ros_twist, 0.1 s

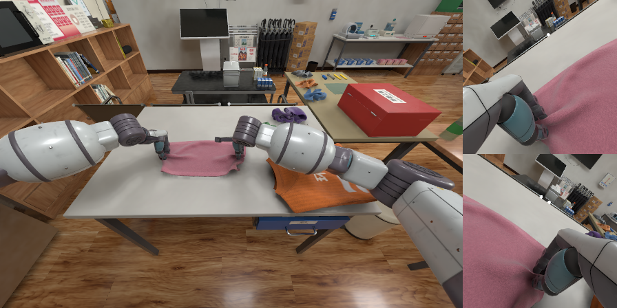R 748 -36 823, 1 0 -100, 100 -4 1, 6, tips 22 41 154, 30 65 155, 6 68 155. L 750 317 825, -1 0 -100, -100 0 1, 9, tips 21 -35 154, 30 -62 155, 6 -66 155. Base. Head 0 46. Camera 226 0 1355, 70 0 -72, 0 -100 0

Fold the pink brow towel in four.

right_twist: {linear: {x: 0.000, y: 0.000, z: 0.000}, angular: {x: 0.00, y: 0.00, z: 0.00}}
right_gripper: {position: 0.000}
right_thumb: {thumb_x: 0.006, thumb_y: 0.087, thumb_z: -0.025}
right_index: {index_x: -0.005, index_y: -0.056, index_z: -0.022}
right_middle: {middle_x: -0.001, middle_y: 0.001, middle_z: -0.014}
left_twist: {linear: {x: -0.002, y: 0.000, z: -0.003}, angular: {x: 0.00, y: 0.00, z: 0.00}}
left_gripper: {position: 0.003}
left_thumb: {thumb_x: 0.000, thumb_y: -0.020, thumb_z: -0.004}
left_index: {index_x: 0.000, index_y: 0.000, index_z: 0.000}
left_middle: {middle_x: 0.000, middle_y: -0.010, middle_z: -0.005}
cmd_vel: {linear: {x: 0.000, y: 0.000}, angular: {z: 0.00}}
head: {pan: 0.00, tilt: 0.00}
